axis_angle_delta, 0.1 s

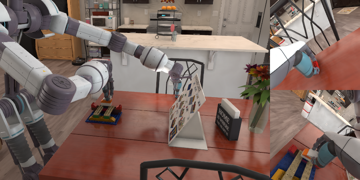R 398 251 897, 3 2 -100, -11 99 1, 25, tips 21 36 152, 34 81 154, 9 81 155. L 786 648 798, 0 0 -100, 10 -99 0, 12, tips 21 -35 153, 24 -80 155, 9 -54 81. Base. Camera 905 -962 1452, -25 90 -36, 96 27 1

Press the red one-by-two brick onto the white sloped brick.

right position: 0.0 0.0 -0.1; rotation: -0.96 -0.22 0.18 0.1; gripper: 1.1; thumb: 0.1 0.9 -0.2; index: -0.1 -0.5 -0.1; middle: 0.0 -0.5 -0.2
left position: -1.0 -1.2 3.9; rotation: 0.00 0.00 -1.00 5.0; gripper: 0.0; thumb: 0.3 -2.3 -0.7; index: 0.3 2.3 -0.7; middle: 0.0 -0.1 -0.2
base: 0.0 0.0 0.0
